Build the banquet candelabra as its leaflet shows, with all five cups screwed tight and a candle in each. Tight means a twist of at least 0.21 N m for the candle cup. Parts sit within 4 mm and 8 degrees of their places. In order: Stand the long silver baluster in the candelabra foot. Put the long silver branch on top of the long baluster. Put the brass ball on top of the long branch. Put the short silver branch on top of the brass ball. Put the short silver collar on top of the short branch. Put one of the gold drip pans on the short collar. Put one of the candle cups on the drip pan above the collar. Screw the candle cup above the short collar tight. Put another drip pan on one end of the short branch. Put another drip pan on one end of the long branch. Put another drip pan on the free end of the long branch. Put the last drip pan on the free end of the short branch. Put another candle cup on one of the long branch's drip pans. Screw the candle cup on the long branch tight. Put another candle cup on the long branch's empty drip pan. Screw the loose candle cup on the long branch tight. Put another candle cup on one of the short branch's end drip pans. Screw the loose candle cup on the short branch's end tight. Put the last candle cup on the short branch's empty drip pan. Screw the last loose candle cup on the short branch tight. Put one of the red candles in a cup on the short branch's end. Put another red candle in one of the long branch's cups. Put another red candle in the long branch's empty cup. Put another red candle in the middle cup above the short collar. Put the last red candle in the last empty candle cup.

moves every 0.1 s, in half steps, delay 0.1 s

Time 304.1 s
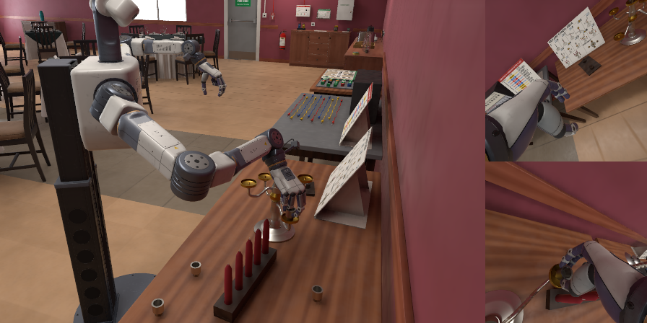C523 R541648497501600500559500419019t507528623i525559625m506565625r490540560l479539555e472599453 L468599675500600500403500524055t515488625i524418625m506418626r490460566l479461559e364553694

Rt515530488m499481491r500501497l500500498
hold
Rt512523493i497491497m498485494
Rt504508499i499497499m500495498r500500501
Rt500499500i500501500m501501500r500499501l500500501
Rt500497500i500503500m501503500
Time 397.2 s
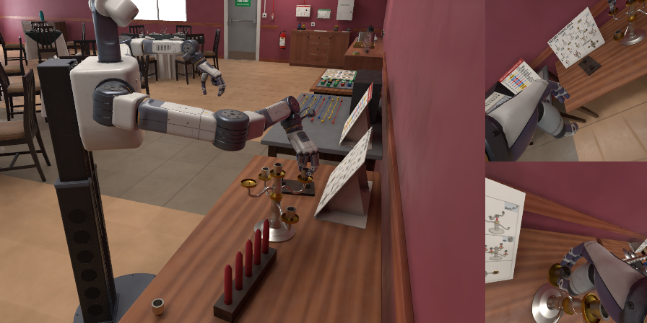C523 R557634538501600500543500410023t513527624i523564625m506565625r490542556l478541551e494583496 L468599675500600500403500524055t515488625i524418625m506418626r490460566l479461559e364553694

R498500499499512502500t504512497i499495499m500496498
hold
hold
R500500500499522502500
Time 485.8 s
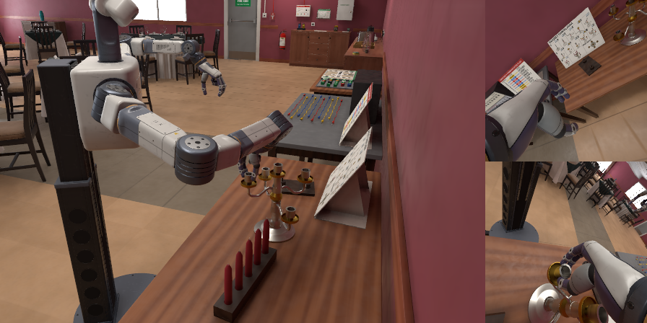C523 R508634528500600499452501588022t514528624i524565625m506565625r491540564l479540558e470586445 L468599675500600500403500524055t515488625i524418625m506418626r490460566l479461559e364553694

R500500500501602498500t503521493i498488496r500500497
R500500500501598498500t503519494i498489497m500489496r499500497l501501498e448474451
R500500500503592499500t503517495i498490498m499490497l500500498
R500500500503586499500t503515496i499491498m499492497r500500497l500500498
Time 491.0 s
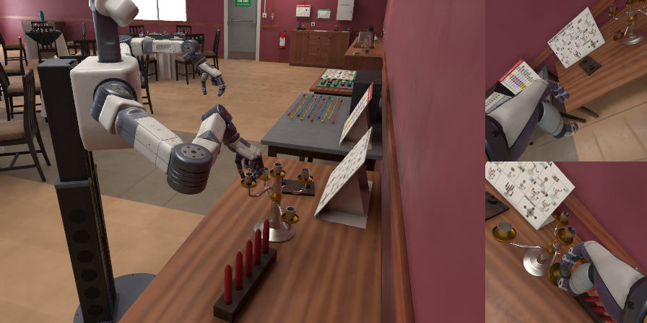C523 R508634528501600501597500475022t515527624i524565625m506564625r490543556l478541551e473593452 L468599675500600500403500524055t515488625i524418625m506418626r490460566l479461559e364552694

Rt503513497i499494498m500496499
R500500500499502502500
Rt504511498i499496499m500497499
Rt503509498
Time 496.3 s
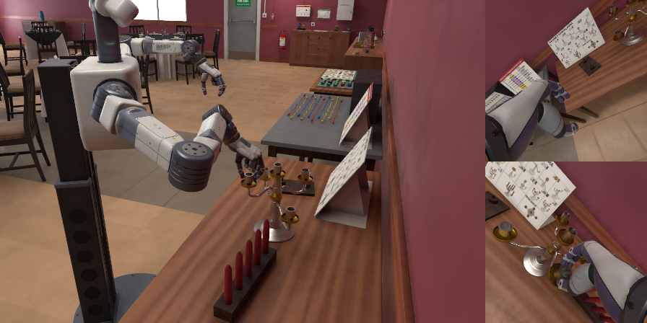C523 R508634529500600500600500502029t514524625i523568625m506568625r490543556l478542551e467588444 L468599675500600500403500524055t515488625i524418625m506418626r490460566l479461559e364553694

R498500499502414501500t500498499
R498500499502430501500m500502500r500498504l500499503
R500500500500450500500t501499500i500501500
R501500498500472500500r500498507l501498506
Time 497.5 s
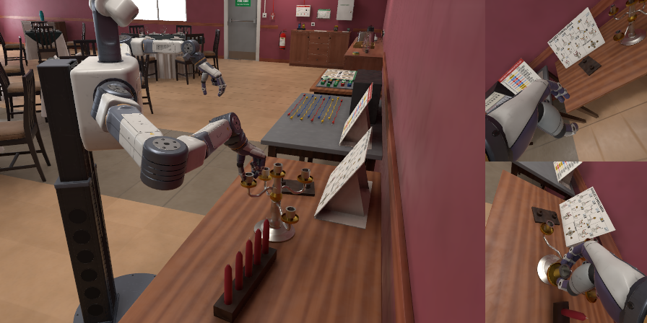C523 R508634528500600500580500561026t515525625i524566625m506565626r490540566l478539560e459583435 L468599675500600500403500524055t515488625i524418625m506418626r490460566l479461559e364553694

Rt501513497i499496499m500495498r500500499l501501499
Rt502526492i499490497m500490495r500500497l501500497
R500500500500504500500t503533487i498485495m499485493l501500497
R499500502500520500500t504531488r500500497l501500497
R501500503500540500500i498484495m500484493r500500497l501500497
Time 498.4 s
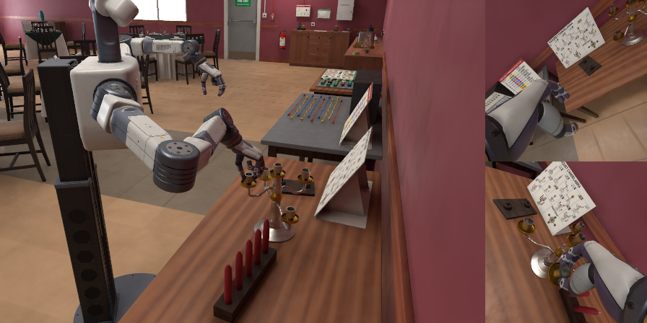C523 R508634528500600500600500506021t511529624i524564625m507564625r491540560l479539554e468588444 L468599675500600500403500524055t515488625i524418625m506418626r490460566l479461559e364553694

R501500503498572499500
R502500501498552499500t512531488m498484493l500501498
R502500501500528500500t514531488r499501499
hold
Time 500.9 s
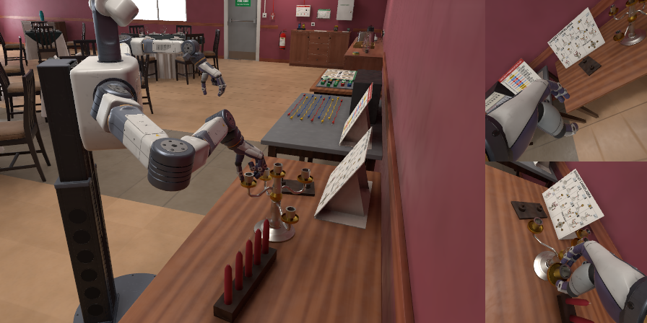C523 R508634528500600499592500539036t514521625i524571626m506572625r490540566l478539559e462584438 L468599675500600500403500524055t515488625i524418625m506418626r490460566l479461559e364552694

Rt501506500i500494500m500495500
R500500500t500506500i500494500
Rt500506500i500494500m500495500
Rt500501500m500495500
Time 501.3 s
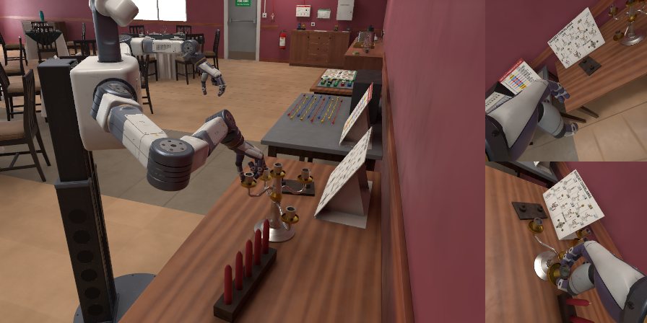C523 R508634528500600500592500539027t515526625i524567626m506568625r490540566l479539559e462584438 L468599675500600500403500524055t515488625i524418625m506418626r490460566l479461559e364552694

R500500500500508500500i500499499m500495500
R500500500500522500500t500503499i500497499m500499500
R500502500500540500500t501517496i499491498m500495498r500500499l500500499
R499502502500556500500t503528491i498486496m500490495r500500497l500500497
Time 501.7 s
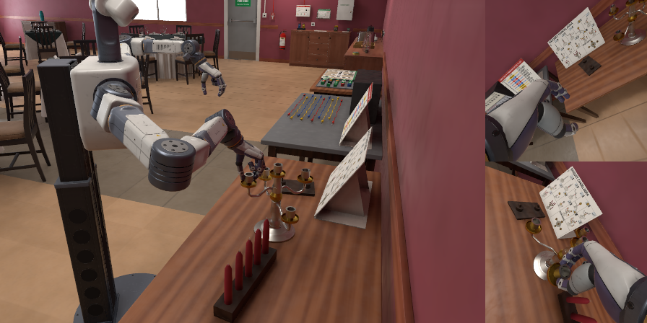C523 R508634528500600500596500529025t514526625i524565626m506565626r490540566l479539559e464586440 L468599675500600500403500524055t515488625i524418625m506418626r490460566l479461559e364552694

R499500502500564500500t504526491e544520546
R502500501498566499500t506527490i497486495m499488494r500500497l501500497
R503500499498560499500t510529489i497484495m499485494r500500497l501501498
R501500498500548500500t513532487i497484494m499484493l501501498
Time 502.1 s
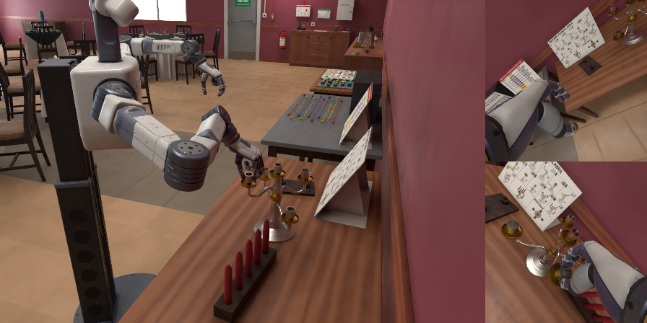C523 R508634529500600500599500485020t507529624i524563625m507566625r490540562l479539556e473591450 L468599675500600500403500524055t515488625i524418625m506418626r490460566l479461559e364553694

R501498498499530502500t516532487r500500497l500500498
Rt517532487m498483493l500500498
Rt518532487r500501497l500500498
R499500497
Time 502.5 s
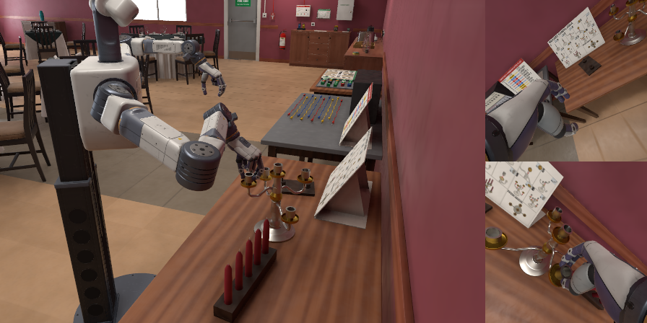C523 R508634529500600500595500468019t506530624i526561625m507566625r490540559l479540553e475592454 L468599675500600500403500524055t515488625i524418625m506418626r490460566l479461559e364553694

R499500497500502500500t519533486l500501498
Rt519533486i495485494r499501498
Rt514523492i496488496m500489495r500501499
Rt504507499i499496499m500497499r500500501l500499501
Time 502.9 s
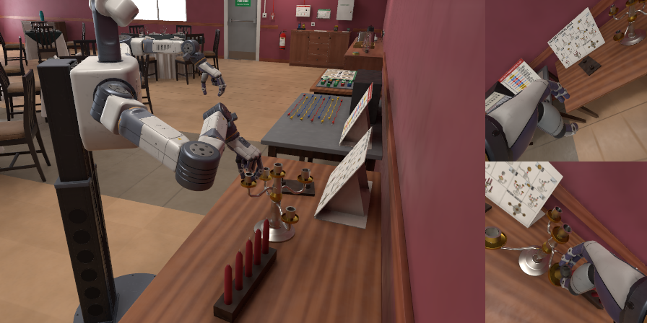C523 R508634528500600500595500468019t509530624i526563625m505564625r490541557l478541551e475592454 L468599675500600500403500524055t515488625i524418625m506418626r490460566l479461559e364553694

Rt498499500i501500500m500503501l500499501
Rt498497500i501502500m500505501
Rt500494499i500505499m500507500l501500501
Rt504485500i500515500m500516500r500499504l501499504
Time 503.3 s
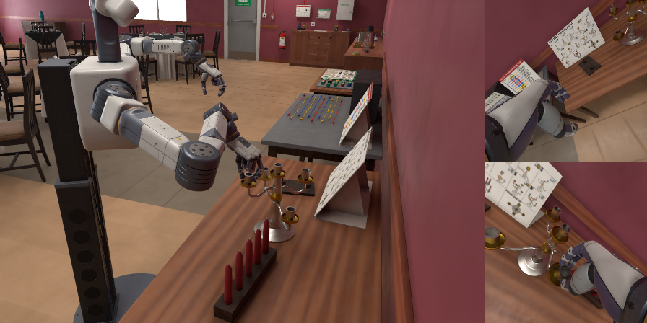C523 R508634528500600500595500468025t507527624i527565625m505567625r490541558l478540552e475592454 L468599675500600500403500524055t515488625i524418625m506418626r490460566l479461559e364553694

R500500500t506488500i498512500m501510500l500499503
Rt505493500
Rt504500500i498501500r500500502l500500502
Ri499500500r500500502
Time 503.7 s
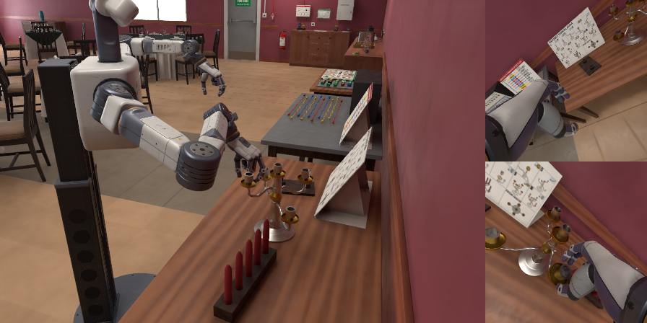C523 R508634529500600500595500467048t514515624i525578625m506578625r490540562l478539556e475592454 L468599675500600500403500524055t515488625i524418625m506418626r490460566l479461559e364553694

Rr500500502
Rr500500502l500500502
Rr500500502
hold
Rl501500501
hold
R500490500
R500478500
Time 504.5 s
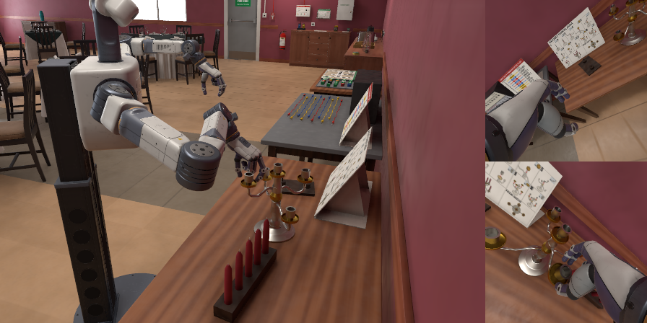C523 R508634529500600500595500468047t515516624i524578625m506578625r491540566l479539559e475592454 L468599675500600500403500524055t515488625i524418625m506418626r490460566l479461559e364553694

R502466497
R504464491500502500500
R509468475500504500500e493472481
R517478453500504500500e477474463
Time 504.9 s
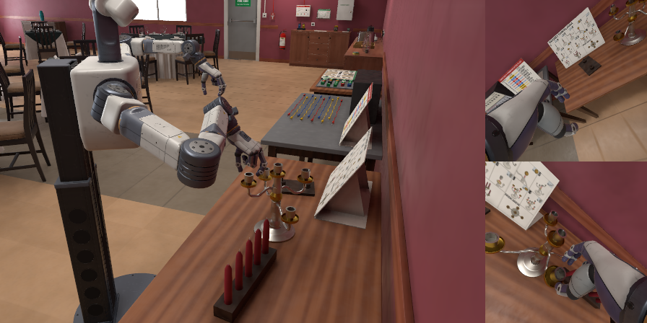C523 R509628527500600500594500467047t515516624i524578625m506578625r491540566l479539559e475589452 L468599675500600500403500524055t515488625i524418625m506418626r490460566l479461559e364553694

R523492429500508500500e457480445
R530506412500514500500e448484444
R534518402500520500500
R534530402500522500500
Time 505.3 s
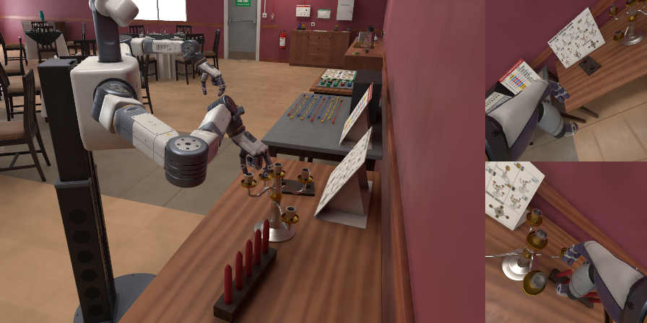C523 R514627512500600500591500460047t515516624i524578625m506578625r491540566l479539559e465585441 L468599675500600500403500524055t515488625i524418625m506418626r490460566l479461559e364553694

R531546410500520500500
R530560419498518499500
R522568438498514499500
R513566463500510500500
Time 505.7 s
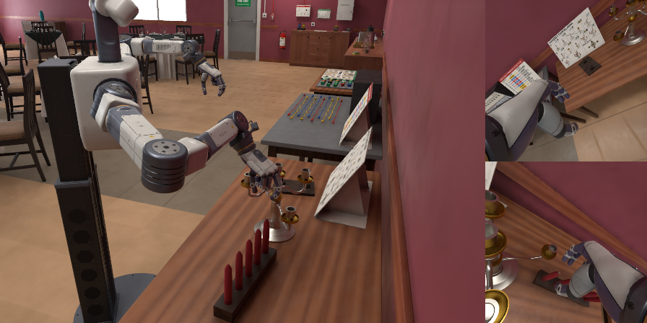C523 R521637494500600500585500447047t515516624i524578625m506578625r491540566l479539559e457585434 L468599675500600500403500524055t515488625i524418625m506418626r490460566l479461559e364553694

R507556483
R502544494
R500526500
R499510502
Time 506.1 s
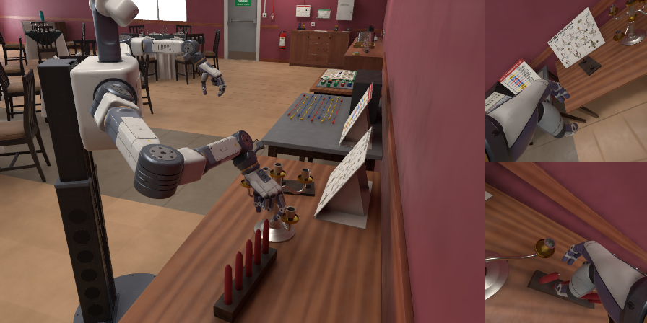C523 R522648490499600500583501445047t515516624i524578625m506578625r491540566l479539559e456588434 L468599675500600500403500524055t515488625i524418625m506418626r490460566l479461559e364553694

hold
hold
R500502500
R500514500
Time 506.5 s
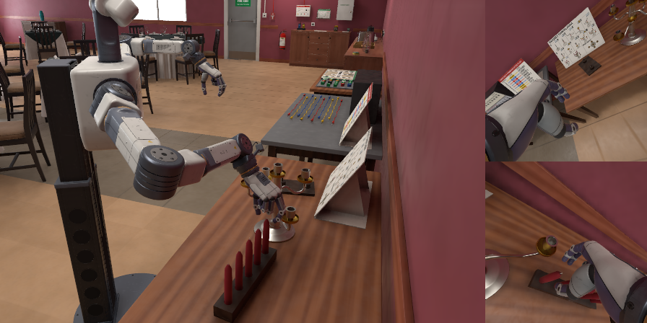C523 R522649490500600500583500445047t515516624i524578625m506578625r491540566l479539559e456588435 L468599675500600500403500524055t515488625i524418625m506418626r490460566l479461559e364553694

R501528498e503502502
R501542498
R501550498
R497548501
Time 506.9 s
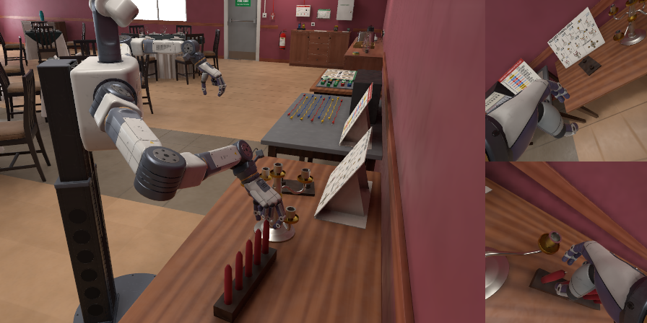C523 R522657490499600500583501445047t515516624i524578625m506578625r491540566l479539559e456590435 L468599675500600500403500524055t515488625i524418625m506418626r490460566l479461559e364553694

R500532500
R500516500
hold
hold
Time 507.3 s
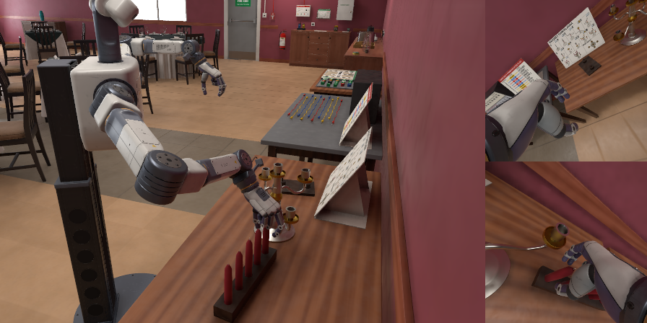C523 R522661490500600500583500445047t515516624i524578625m506578625r491540566l479539559e456592436 L468599675500600500403500524055t515488625i524418625m506418626r490460566l479461559e364553694

R500500500t500504500i500495500m500495500
hold
R500502500t500504500i500495500m500495500
Rt500504500i500495500m500495500
Ri500495500m500495500
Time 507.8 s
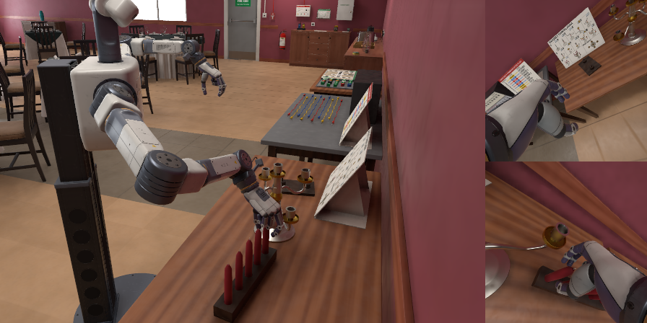C523 R522661490500600500583500445038t515520624i524572625m506573625r491540566l479539559e456592436 L468599675500600500403500524055t515488625i524418625m506418626r490460566l479461559e364553694

Rt500503500i500495500m500495500
Rt500503500i500495500m500495500
Rt500503500i500495500m500495500
Rt500503500i500495500m500495500
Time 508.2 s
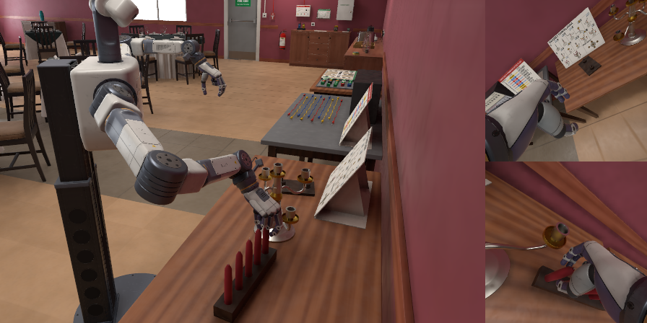C523 R522661490500600500583500445028t515523624i524566625m506566625r491540566l479539559e456592436 L468599675500600500403500524055t515488625i524418625m506418626r490460566l479461559e364553694

Rt500504500i500495500m500495500
Rt500504500i500495500m500495500
Rt500504500i500495500m500495500
Rt500504500i500495500m500495500
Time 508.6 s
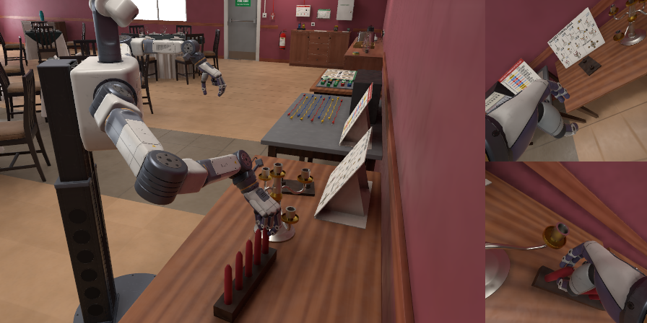C523 R522661490500600500583500445018t515528624i524560626m506560625r491540566l479539559e456592436 L468599675500600500403500524055t515488625i524418625m506418626r490460566l479461559e364553694

Rt500499500m500495500
Rt500501500i499498500m500499500
Rt500507499i499497499m500498499
Rt501513497i499496498m500497498r500500498l500501498
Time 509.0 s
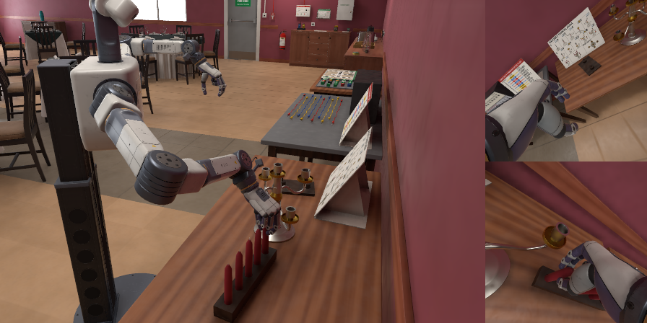C523 R522661490500600500583500445016t515527625i524557626m506557626r491540566l479539559e456592436 L468599675500600500403500524055t515488625i524418625m506418626r490460566l479461559e364553694

Rt501515496i499494497m500495497r500500497l500500497
hold
Rt501514496i498492497m500493497r500500497l501500498
R500494500i498492498r500500497l501501498
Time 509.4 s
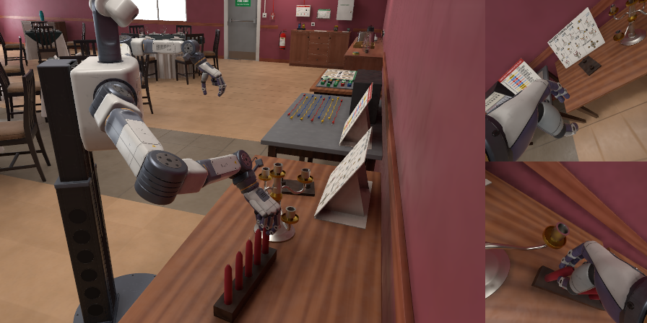C523 R522661490500600500583500445013t515530624i524557625m506557625r491540563l479539556e456592436 L468599675500600500403500524055t515488625i524418625m506418626r490460566l479461559e364553694

R500484500l501501498
R500472500r500500497l500500498
R500464500
R502462501t502514496r499501497l500500498
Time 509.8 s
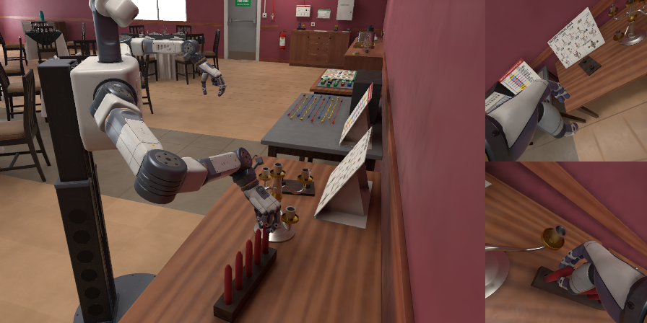C523 R522658490500600500583500445013t515530624i524557626m507557625r491540559l479540554e456590435 L468599675500600500403500524055t515488625i524418625m506418626r490460566l479461559e364553694

R500466500
R500476500
R500488500r500501499l500501499
hold
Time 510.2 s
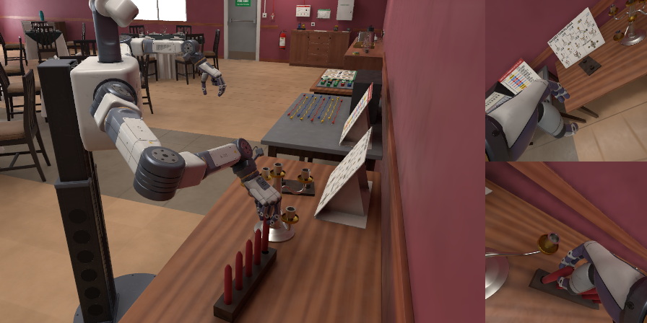C523 R522651490500600500583500445013t515530624i524557626m507557625r490540557l479540552e456589435 L468599675500600500403500524055t515488625i524418625m506418626r490460566l479461559e364553694

hold
R500484500r500501499l500501499
R501464503500498500500
R504440505500496500500
